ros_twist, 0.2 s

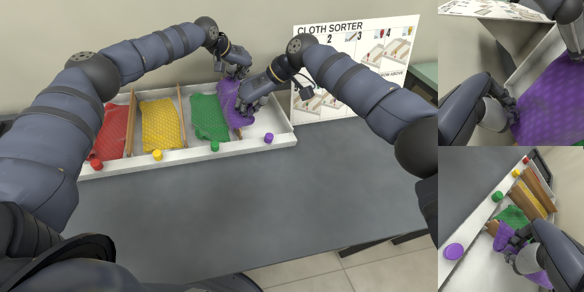R 598 97 73, 21 6 -98, -51 86 -6, 0, tips 15 44 121, 20 58 125, 5 59 124, -12 53 122, -27 55 110. L 750 181 80, 28 10 -96, -52 85 -6, 0, tips 13 -33 124, 21 -46 124, 5 -47 125, -13 -47 122, -28 -49 109. Base. Head 20 52. Camera 121 26 511, 58 21 -79, 34 -94 0

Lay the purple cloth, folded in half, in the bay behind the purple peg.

right_twist: {linear: {x: 0.034, y: -0.059, z: -0.045}, angular: {x: -0.09, y: -0.05, z: 0.00}}
right_gripper: {position: 0.000}
right_thumb: {thumb_x: 0.000, thumb_y: 0.000, thumb_z: 0.000}
right_index: {index_x: 0.000, index_y: 0.000, index_z: 0.000}
right_middle: {middle_x: 0.000, middle_y: 0.000, middle_z: 0.000}
right_ring: {ring_x: 0.000, ring_y: 0.000, ring_z: 0.000}
right_little: {little_x: 0.000, little_y: 0.000, little_z: 0.000}
left_twist: {linear: {x: 0.039, y: -0.062, z: -0.053}, angular: {x: -0.06, y: -0.04, z: 0.00}}
left_gripper: {position: 0.000}
left_thumb: {thumb_x: 0.000, thumb_y: 0.000, thumb_z: 0.000}
left_index: {index_x: 0.000, index_y: 0.000, index_z: 0.000}
left_middle: {middle_x: 0.000, middle_y: 0.000, middle_z: 0.000}
left_ring: {ring_x: 0.000, ring_y: 0.000, ring_z: 0.000}
left_little: {little_x: 0.000, little_y: 0.000, little_z: 0.000}
cmd_vel: {linear: {x: 0.000, y: 0.000}, angular: {z: 0.00}}
head: {pan: 0.00, tilt: 0.00}
